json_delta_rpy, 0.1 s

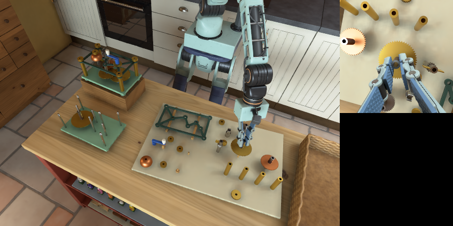R 558 345 952, 20 14 -97, 59 -81 0, 14. Base. Camera 1118 289 1703, -58 -26 -77, -43 90 1

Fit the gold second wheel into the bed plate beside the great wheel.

{"arm": {"position": {"x": 3.6, "y": -17.1, "z": 20.9}, "rotation": {"roll": 0.0, "pitch": 0.0, "yaw": -1.3}, "grip": 0.00}}
